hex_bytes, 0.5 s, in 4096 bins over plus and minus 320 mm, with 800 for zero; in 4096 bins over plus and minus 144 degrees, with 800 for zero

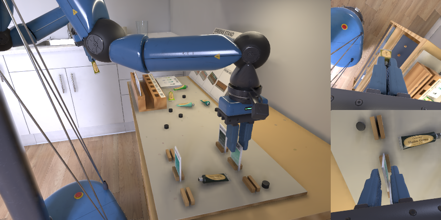R 165 313 451, 0 100 0, -98 0 -21, 21. L -365 226 1086, 16 99 6, 81 -17 56, 8. Base. Camera 387, -1 43 90, 100 3 0

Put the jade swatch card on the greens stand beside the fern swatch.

8027FE80C800800800FFF800800800800800800FFF800800800
